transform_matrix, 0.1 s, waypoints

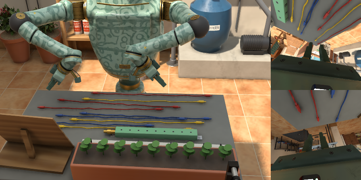R 362 -337 128, 1 -65 -76, 100 2 -1, 24. L 364 203 165, -13 59 -80, -93 -34 -10, 24. Base. Camera 1610 231 993, -81 -10 -57, -10 99 -3
right matrix: -0.025 1.000 0.006 0.362 0.758 0.023 -0.652 -0.337 -0.652 -0.012 -0.758 0.128; gripper: 0.024
left matrix: 0.332 -0.934 -0.132 0.364 -0.731 -0.343 0.590 0.203 -0.596 -0.099 -0.797 0.165; gripper: 0.024
base: 0.000 0.000 0.000

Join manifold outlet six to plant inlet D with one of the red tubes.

right matrix: -0.032 0.999 0.011 0.371 0.735 0.031 -0.678 -0.350 -0.678 -0.013 -0.735 0.080
left matrix: 0.088 -0.995 -0.051 0.363 -0.723 -0.100 0.683 0.157 -0.685 -0.023 -0.728 0.088
